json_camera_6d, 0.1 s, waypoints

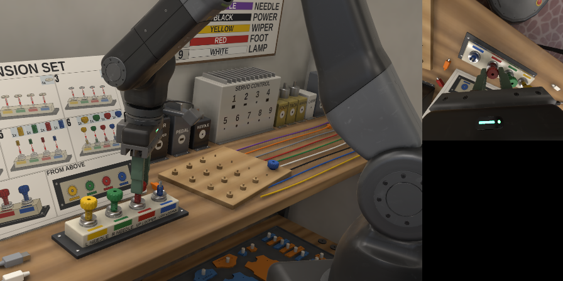R -131 78 935, -11 93 35, -14 33 -93, 27. Base. Camera 492, 11 -93 -34
{"arm": {"position": [-0.131, 0.078, 0.935], "rotation": [0.984, 0.151, -0.097, -0.143, 0.329, -0.934], "gripper": 0.027}, "base": [0.000, 0.000, 0.000]}

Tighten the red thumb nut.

{"arm": {"position": [-0.131, 0.078, 0.935], "rotation": [0.967, 0.183, -0.174, -0.225, 0.313, -0.923], "gripper": 0.037}, "base": [0.001, 0.000, 0.000]}
